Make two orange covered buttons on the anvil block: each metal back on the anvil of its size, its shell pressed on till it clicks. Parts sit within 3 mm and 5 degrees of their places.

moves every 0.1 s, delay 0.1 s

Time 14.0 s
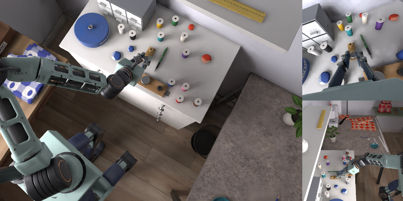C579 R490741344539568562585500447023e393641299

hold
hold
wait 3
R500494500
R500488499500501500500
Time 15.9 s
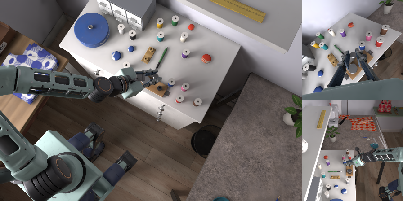C579 R501730319565568534545501411022e387629285

R509508479499511500500
R506513485499506500500
R504513492500503500500
R501510497
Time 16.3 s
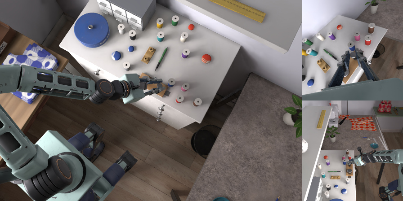C579 R505734311570568524532501405022e387631288

hold
hold
hold
hold
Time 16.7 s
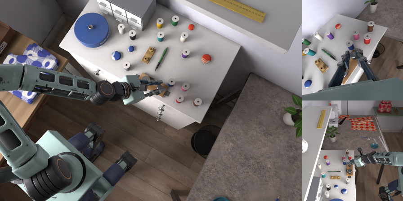C579 R505735310570568524532501405022e386634291

hold
R500501501
R500503501
R501505501
R501505500
R500505500
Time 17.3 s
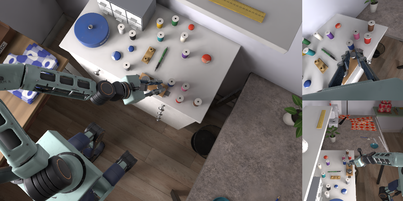C579 R505737311570568524532501405022e386636292

R499506500
R500506501
R500504500
hold
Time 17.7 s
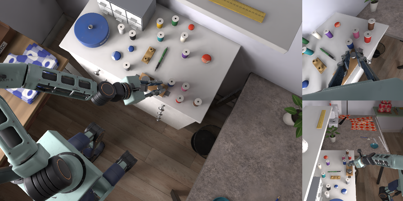C579 R505739311570568524532501405022e386639294

hold
R500500500
hold
hold
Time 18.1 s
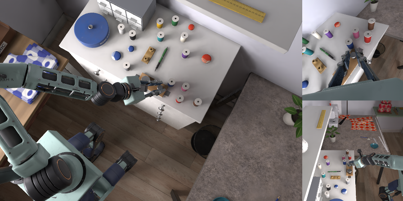C579 R505739311570568524532501405022e386639294

hold
R500500500500500500512
hold
hold
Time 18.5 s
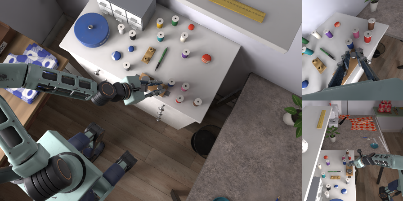C579 R505739311570568524532501405027e386639294

hold
hold
R500496500
R500490500
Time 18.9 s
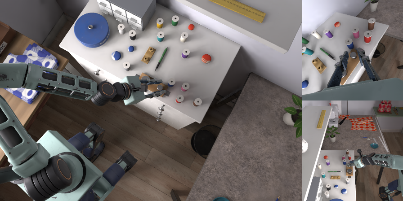C579 R505739311570568524532501405035e386639294

R501484501
R504480503
R512482508500499499500
R522487513500497499517
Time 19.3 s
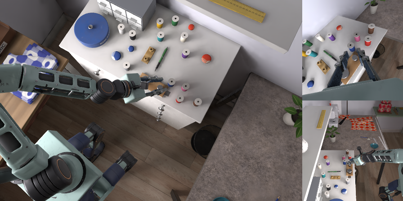C579 R506732312569568524532501405035e388631289

R532493520500494499500
R539497524501492499500
R542499527501491498500
R542500527501490498500
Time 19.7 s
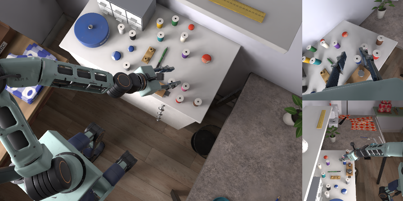C579 R521729321568567531540501409052e400630292

R542501527501489498500
R543501527501489498500
R542501527501490498500e543515510
R541501527501490498500
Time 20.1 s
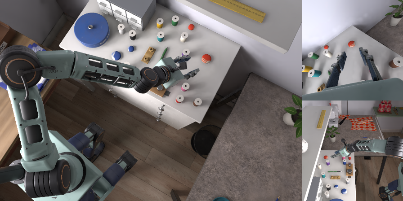C579 R539730333564565541554500416052e418637299

R538503524501492499500
R533507522501493499500
R524511516e521527511
R515514511501498499500e510530514
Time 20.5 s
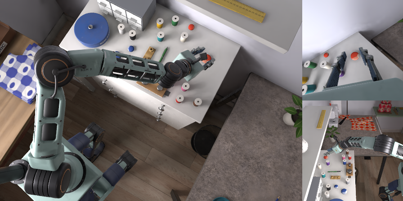C579 R555732342560564549563500422052e435644302

R507513507e504522511
R503510502500499499500e502513506
hold
R500501499500500500500
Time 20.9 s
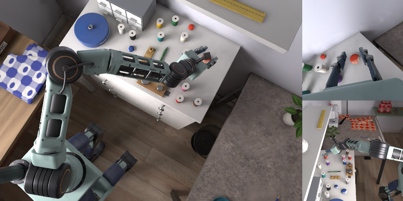C579 R558737345559563550564500423052e438653306

R500501500
hold
hold
hold
R499504500
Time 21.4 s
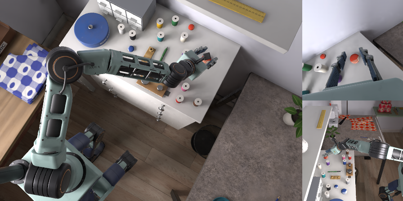C579 R558737345559563550564500423052e438653306

R499510500
R499516500
R500517500
R500513500
